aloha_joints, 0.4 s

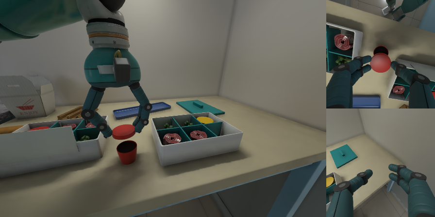R joints 59 56 -39 129 33 -83 152, 532 -145 173, 81 16 -56, 19 -98 -1, 36, tips 0 -27 145, 12 26 147, -12 26 146. L joints 61 74 -45 135 89 -96 42, 322 232 75, 2 0 -100, -85 53 -1, 43, tips 0 31 145, 12 -28 146, -12 -29 146. Torso joints 480. Base. Head 32 20. Camera 187 49 195, 80 49 -35, 53 -85 0
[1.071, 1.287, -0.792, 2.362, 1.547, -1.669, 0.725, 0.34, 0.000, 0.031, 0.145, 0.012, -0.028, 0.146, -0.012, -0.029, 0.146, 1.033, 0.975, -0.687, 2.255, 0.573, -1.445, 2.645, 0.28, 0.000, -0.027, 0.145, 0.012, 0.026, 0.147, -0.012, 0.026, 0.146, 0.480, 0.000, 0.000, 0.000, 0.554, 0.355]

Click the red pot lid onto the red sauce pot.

[1.053, 1.234, -0.837, 2.392, 1.472, -1.667, 0.786, 0.22, 0.000, 0.026, 0.144, 0.012, -0.025, 0.146, -0.012, -0.025, 0.146, 1.033, 0.975, -0.687, 2.255, 0.573, -1.444, 2.645, 0.28, 0.000, -0.028, 0.146, 0.012, 0.026, 0.147, -0.012, 0.026, 0.146, 0.480, 0.000, 0.000, 0.000, 0.554, 0.355]
